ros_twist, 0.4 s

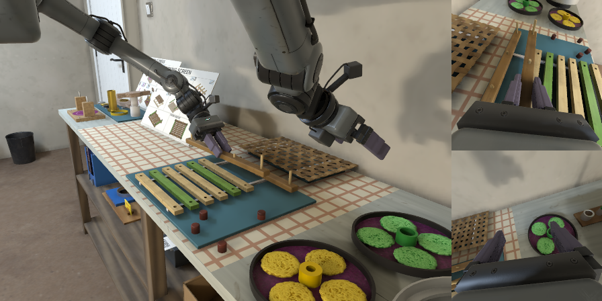R 599 -396 209, 82 -6 -57, -8 -100 0, 94. L 525 21 78, 13 -80 -58, -99 -16 0, 25. Base. Camera 50 -813 418, 48 81 -33, 86 -50 0

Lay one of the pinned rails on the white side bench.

right_twist: {linear: {x: 0.000, y: 0.000, z: 0.000}, angular: {x: 0.00, y: 0.00, z: 0.00}}
right_gripper: {position: 0.094}
left_twist: {linear: {x: -0.133, y: 0.176, z: 0.010}, angular: {x: 0.00, y: 0.00, z: -0.05}}
left_gripper: {position: 0.000}
cmd_vel: {linear: {x: 0.000, y: 0.000}, angular: {z: 0.000}}
